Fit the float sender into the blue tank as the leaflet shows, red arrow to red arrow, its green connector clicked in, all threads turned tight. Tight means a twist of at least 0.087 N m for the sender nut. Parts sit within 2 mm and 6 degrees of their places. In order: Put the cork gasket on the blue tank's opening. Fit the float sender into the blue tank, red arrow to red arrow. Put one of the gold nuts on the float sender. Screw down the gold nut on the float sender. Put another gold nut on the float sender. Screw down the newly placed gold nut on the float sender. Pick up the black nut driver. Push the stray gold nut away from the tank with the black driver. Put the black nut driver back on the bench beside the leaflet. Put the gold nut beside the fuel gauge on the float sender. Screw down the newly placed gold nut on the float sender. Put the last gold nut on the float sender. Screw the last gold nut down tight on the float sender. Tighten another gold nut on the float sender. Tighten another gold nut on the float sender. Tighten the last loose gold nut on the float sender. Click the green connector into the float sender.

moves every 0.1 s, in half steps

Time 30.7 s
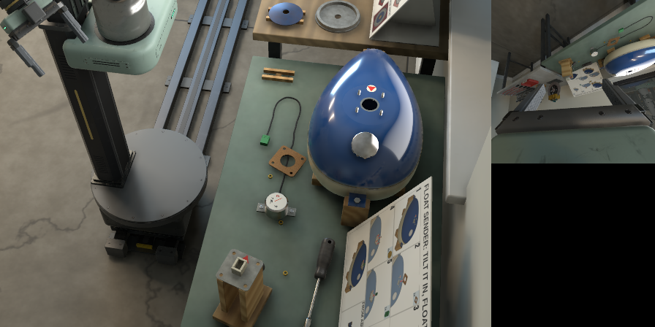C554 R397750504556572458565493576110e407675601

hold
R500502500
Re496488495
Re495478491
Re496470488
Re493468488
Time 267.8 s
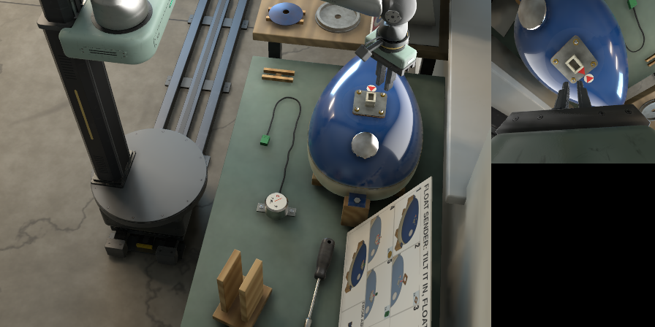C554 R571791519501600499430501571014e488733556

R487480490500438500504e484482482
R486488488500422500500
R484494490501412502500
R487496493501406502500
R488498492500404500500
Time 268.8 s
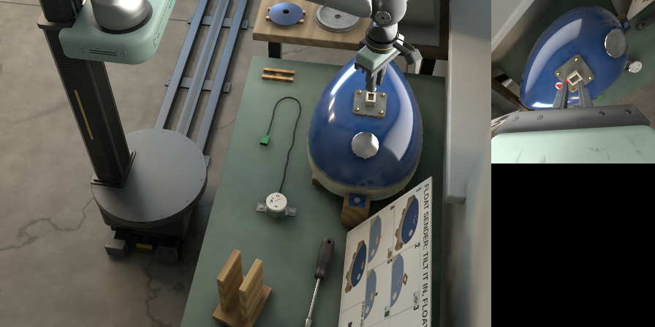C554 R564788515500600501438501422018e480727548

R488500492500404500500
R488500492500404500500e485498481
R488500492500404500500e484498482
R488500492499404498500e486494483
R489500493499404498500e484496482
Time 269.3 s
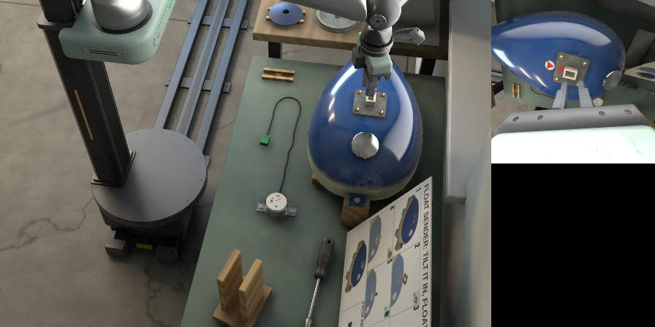C554 R561787512500600501525501403018e476725544

R487502490500406500500
R486506488500408500500
R484510490500416500500
R484514490500430500500
R488524492500450500500
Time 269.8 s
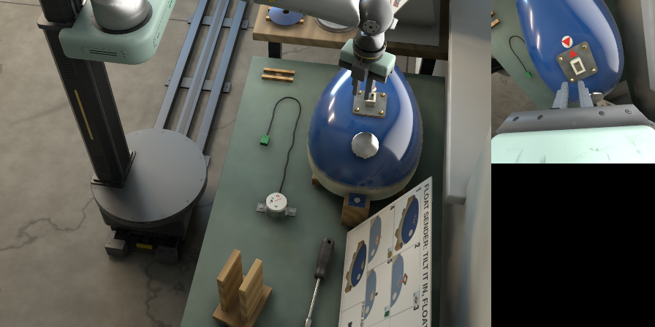C554 R557789509500600500588500453018e472725539

R491532495499470498500
R495534497500486500500
R499532498500496500500
R501530502
R500522500
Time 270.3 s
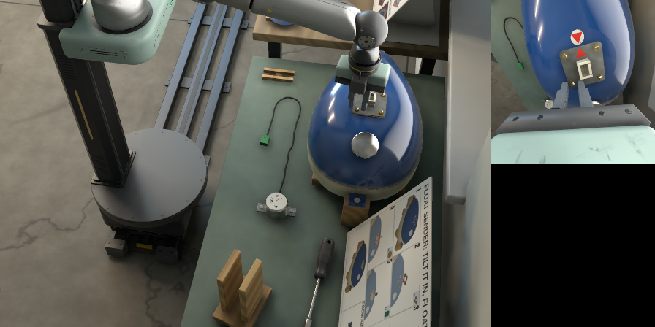C554 R556798509500600500594500466018e471727537

R500514500
R500508500
R500504500
R500502500500500500482
hold
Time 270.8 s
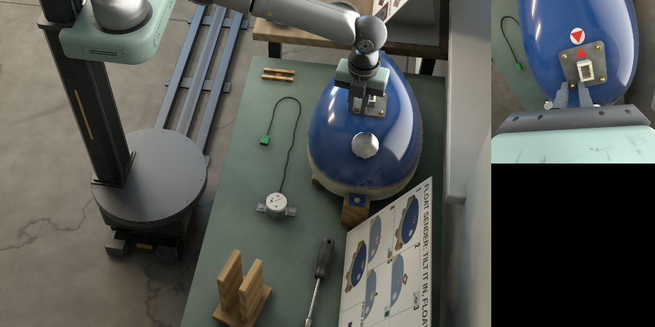C554 R556801509500600500594500466010e471728536

hold
hold
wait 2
R500498500500522500500
R500498500500550500500
R500498500500578500500e502496503
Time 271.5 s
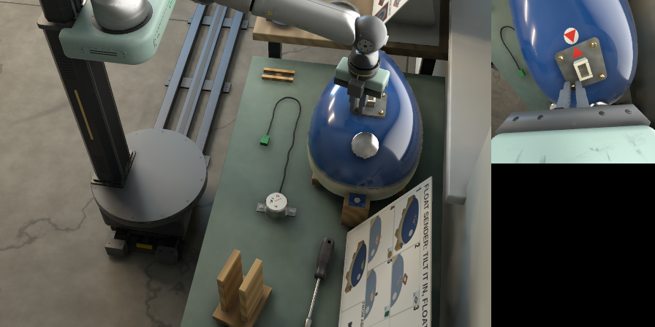C554 R556801509500600500586500449009e471727537

R502498499500598500500
R502498499500606500500
R502498499500608500500
R502498499500610500500
R502498499500610500500
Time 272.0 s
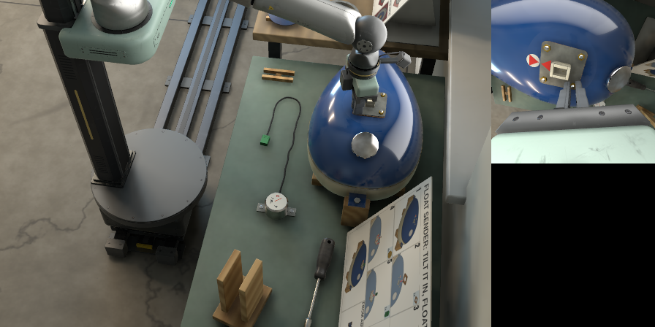C554 R556801509500600501504501400009e473725540

R502498499500610500500e505492509
R502498499498608501500
R502498499498608501500
R502498499499610498500
R502498499499610498500
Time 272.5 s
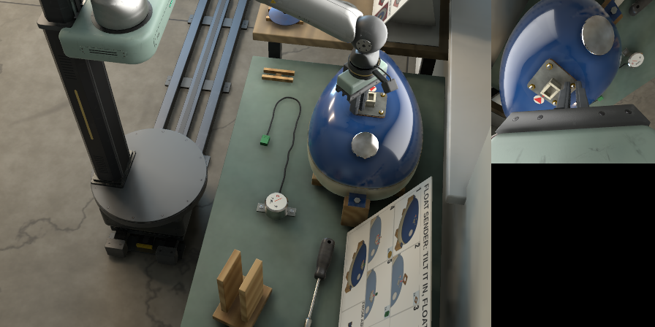C554 R556801509500600500415500447009e475722544

R502498499500608500500
R502498499500600500500e506498511
R500498497500592500500
R500498497500584500500
R500498497498574501500
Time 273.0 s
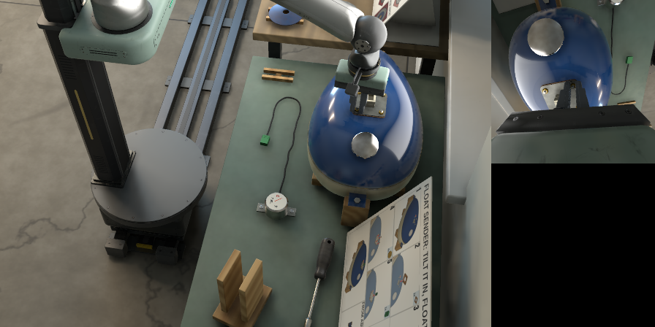C554 R556801509500600501407500537009e477721547

R500498497498566501500
R502498499499558498500
R502498499499548498500
R502498499500540500500
R502498499500530500500
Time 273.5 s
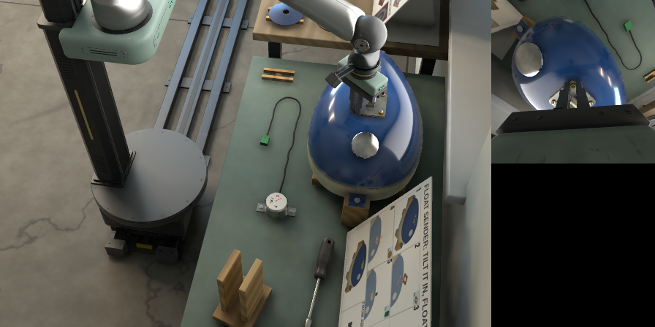C554 R556801509500600501437499577010e478721550

R502498499499520498500
R502498499499510498500
R502498499500504500500
hold
hold
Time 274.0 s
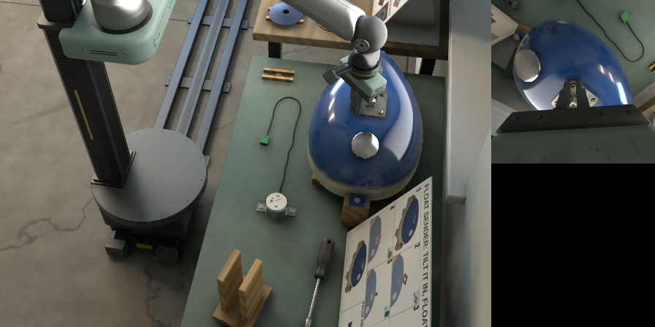C554 R556801509500600500445499583010e479721550

R502498499499500498510
R502498499499498498504
R500500500500498500500
hold
R498498501
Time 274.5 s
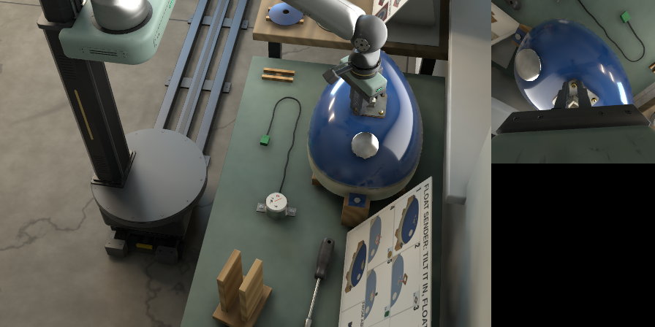C554 R556800509500600500445500583014e478720550

R498490501
R499480498
R499470498
R494466505500496500500e486478498
R483466514502488499500
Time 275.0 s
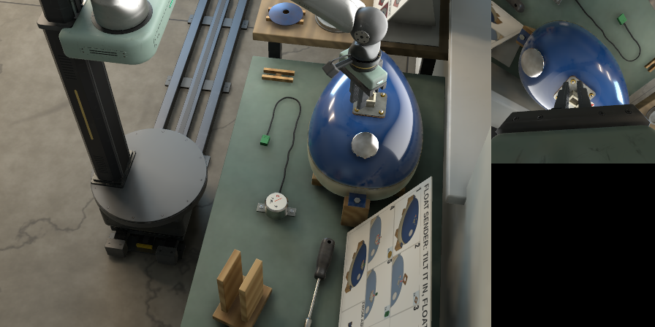C554 R555794509500600500443500582014e477717551

R469474522505474496500
R456488535509456493500
R449504545513436490522
R444518549517420489500
R446528551522410493500
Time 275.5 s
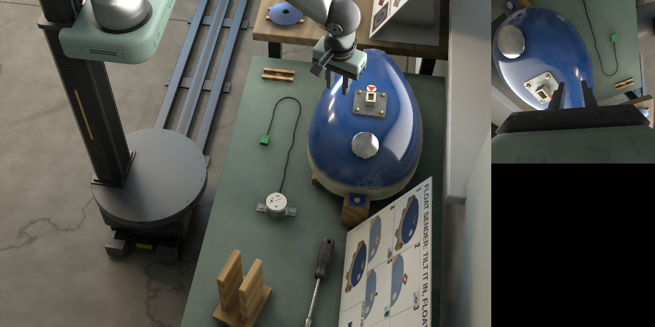C554 R543793519505599511411499545036e463703548

R450532547522406495500e468512456
R455534543523404500500
R454534539525404503500
R456534535523404507500
R455534530522404511500
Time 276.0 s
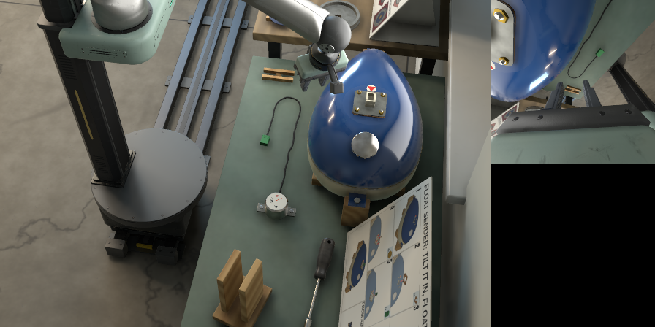C554 R530802531484594530410499456036e460710538

R457534529520404515500e532546492
R457534524515404519500e535540503
R456534519511404520500e538528516
R461536518507404522500e540522525
R463540514503406523500e536514530
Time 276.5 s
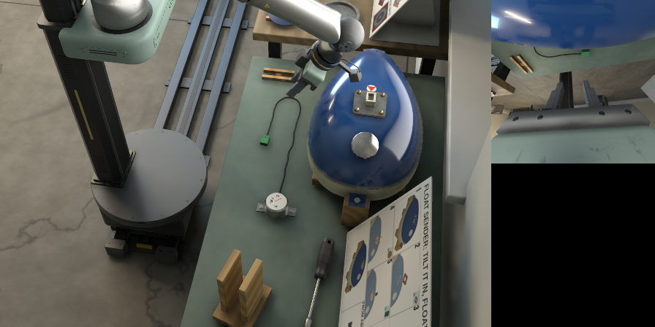C554 R518812537447584509482499402036e470719540

R463542511499406524500e533504535
R465544507495404522500e531500536
R471548505492404522500e528496539
R474556503488408520500e528500539
R476566499484414515500e527508534
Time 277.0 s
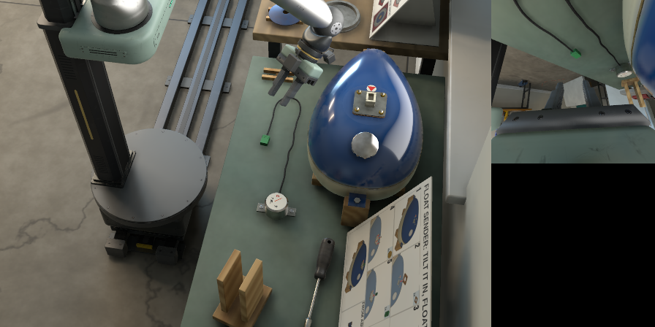C554 R509825539448570451568499426036e478720551

R481568492486428511500
R486566488491444507500
R490554487494462505500
R493538488496480501500
R498522491
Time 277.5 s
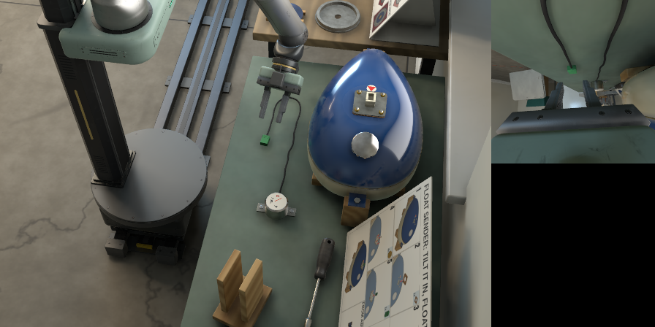C554 R505841536473562426594500466036e484726556

R499510496500500500500
hold
hold
hold
R499506496500498500500
R495516491500496500500
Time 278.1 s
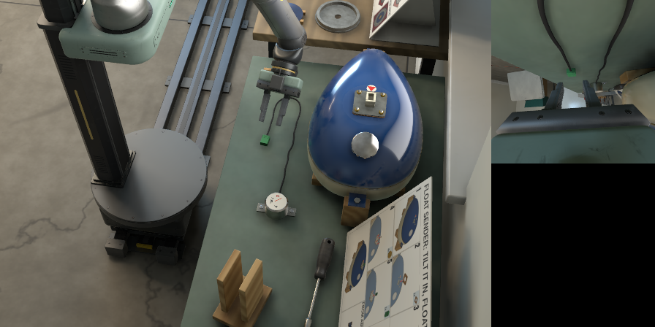C554 R505843535474562426594500466036e485727555

R490524485500496500500e500518487
R489530480500496500500e500522484
R491530482e503520490
R494524487500498500500e501518492
R495516491
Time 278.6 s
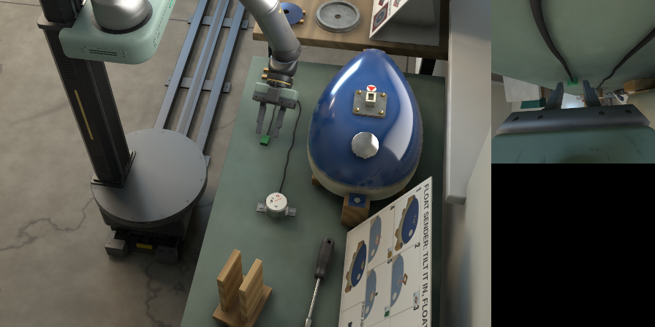C554 R502850531476562425595500469036e485732552

R498508494
R500504497
hold
R499502498500500500464
hold
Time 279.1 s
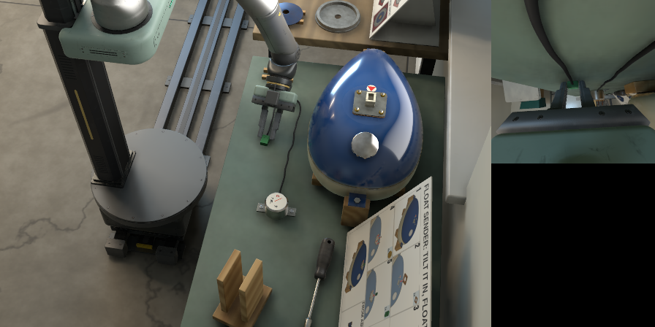C554 R502852530476561425595500469019e485733552

hold
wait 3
R499494498
R499486498
R502468499503502498500
R504452499508506497500
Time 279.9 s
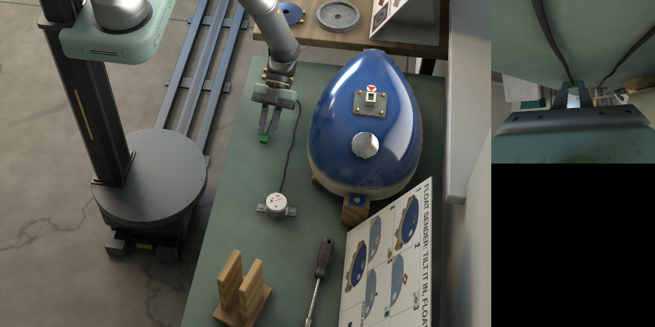C554 R502848530476562426595500469019e484730552

R512434498513514494500
R519424498523524490500e445430472
R529418495532534482500e428430460
R539418492541544475500e421440455
R551420493545552467500e417454451
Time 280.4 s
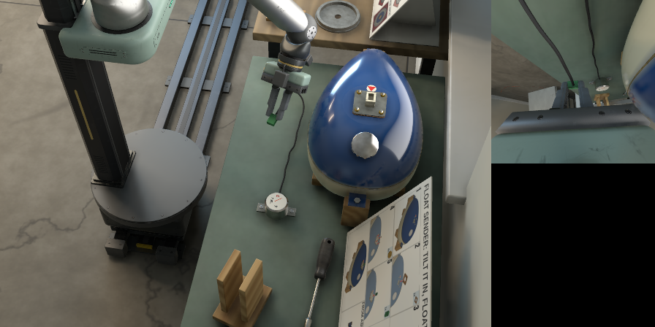C554 R509827529469582451583498445019e468712544

R559424494546556458500e417468451
R565428492544558450500e420478454
R573430488541558445500e422484457
R577430485532558441500e429486465
R582430481527560438500e435484475
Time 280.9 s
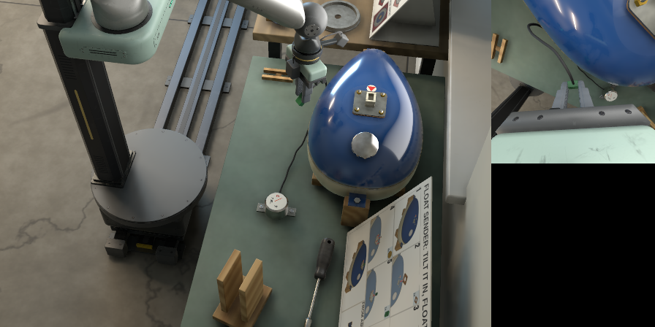C554 R527806526502600497541497409019e447705532

R585430476520558438500
R589432470513554439500
R593438470508548445500
R592446468502542455500
R583460470498532466500
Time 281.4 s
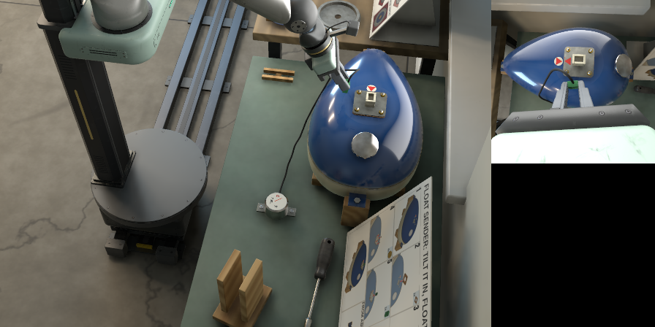C554 R552788518551586495492499400019e441699534

R568474477499520476500
R548488483499510486500
R530498489498506494500
R515502496
R506500501500500500500
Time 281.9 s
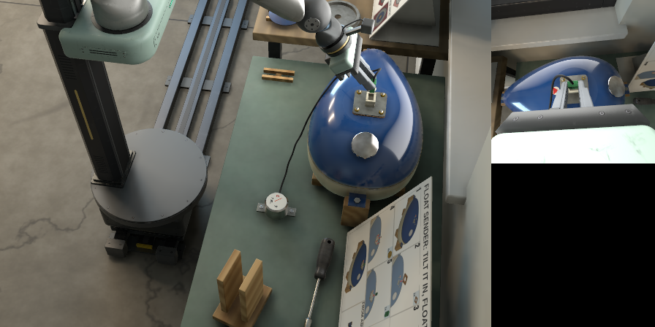C554 R564785514560579488481500402019e448700537

hold
hold
hold
R500506500
R499512498
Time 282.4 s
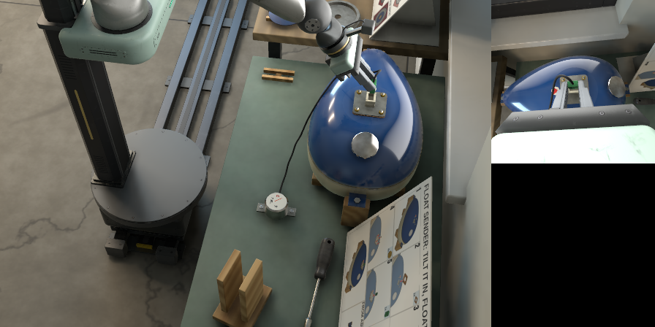C554 R564786514560579489482500402019e448700537

R500520500
R500526500
R501524502
R500520500
R499518498
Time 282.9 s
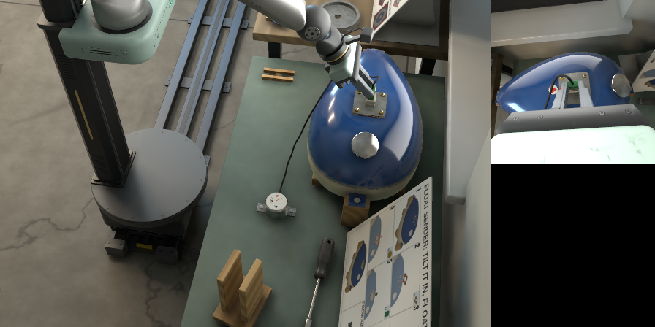C554 R563791514561579489482500402019e450702537

R500520500
R500524500e504512492
R502528499e505516491
R502532499e509516493
R500530500e509512495
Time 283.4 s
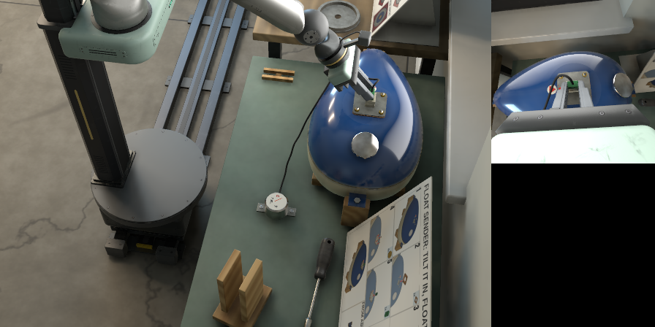C554 R564793514562577488482500402019e450703536

R500532500e510512497
R500536500e512514496
Re512516496
hold
R500532500
R500528500
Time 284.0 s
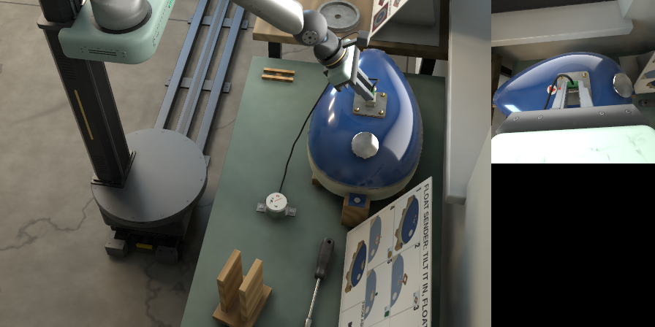C554 R564793514563577488482499402019e450703536

R500522500
R500514500
R500506500
R500498500
R500494500
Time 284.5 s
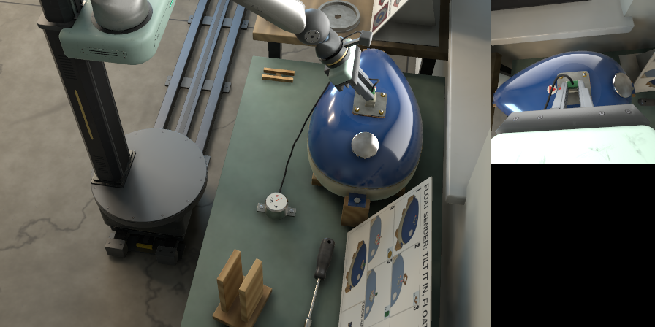C554 R564793514561579488482500402019e450703536

R500492500
hold
hold
R500494500
R500498500500500497515
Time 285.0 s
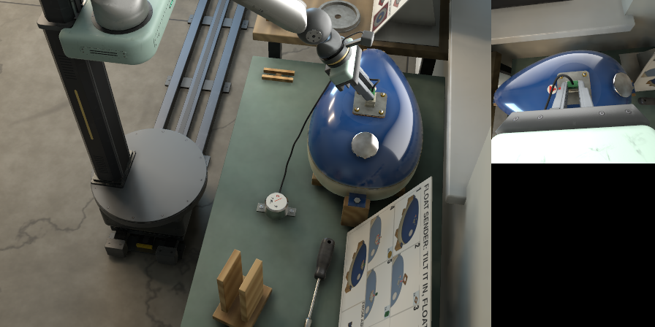C554 R564793514560579489482500402021e450704536

hold
hold
hold
R497502500
R496496501
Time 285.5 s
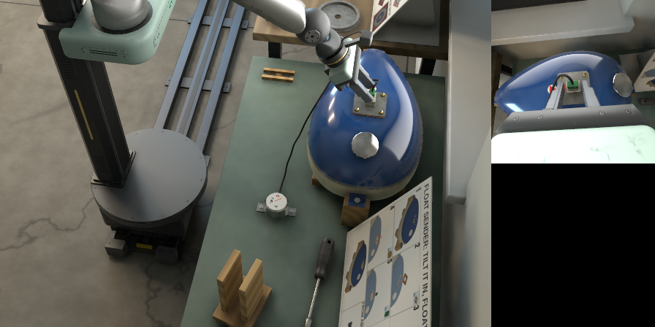C554 R563793514561579489482500402034e450704536

R491490502
R485480504
R478470505
R467460506
R455452508
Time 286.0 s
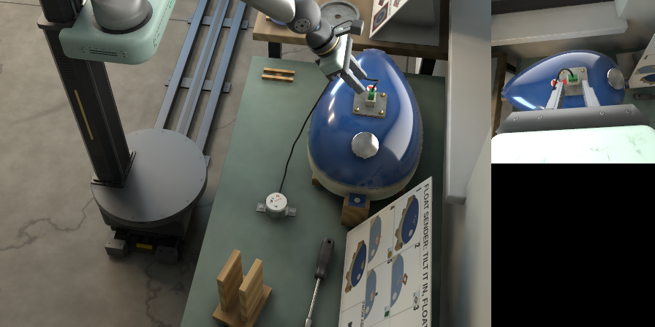C554 R557785515561579489481500402034e444698537

R445446511
R439446513
R440450512
R447458511
R462472507
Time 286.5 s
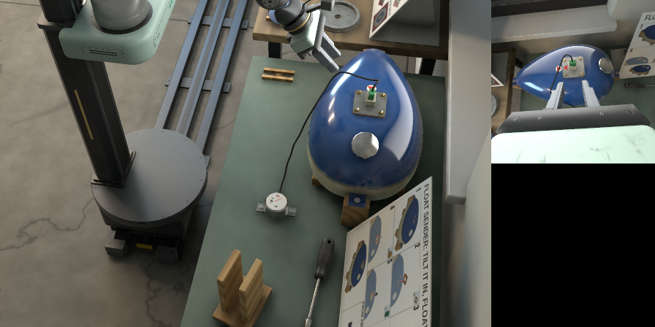C554 R541771519561579489481500402034e427686543

R478484505
R490494503
R497498500
hold
hold
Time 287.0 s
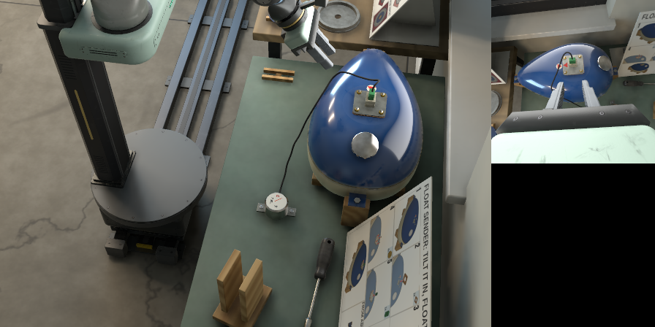C554 R539770519561579489482500402034e424685544

hold
hold
hold
hold
hold
